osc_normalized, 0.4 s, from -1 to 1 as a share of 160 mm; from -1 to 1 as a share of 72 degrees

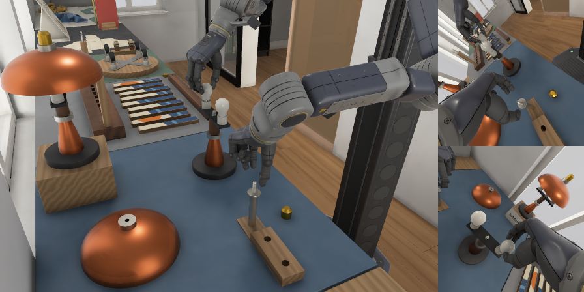R 477 1 1010, 0 1 -100, 90 44 0, 27, tips 15 25 124, 24 67 125, 6 67 125, -10 42 56, -22 42 51. L 432 310 934, 0 0 -100, -10 99 0, 48, tips 15 -15 125, 23 -78 125, 6 -78 125, -10 -40 66, -21 -39 60. Base. Camera 643 876 1348, -20 -84 -51, -97 22 0

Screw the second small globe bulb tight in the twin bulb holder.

[-0.001, 0.000, 0.006, -0.001, 0.002, -0.278, 0.32, -0.009, -0.101, 0.020, 0.008, 0.062, 0.007, -0.004, 0.058, 0.011, 0.002, 0.000, 0.006, -0.003, -0.006, 0.008, 0.000, 0.003, -0.001, 0.000, 0.000, 0.000, 0.00, 0.000, 0.000, 0.000, 0.000, 0.000, 0.000, 0.000, 0.000, 0.000, 0.000, 0.000, 0.000, 0.000, 0.000, 0.000, 0.000, 0.000, 0.000]
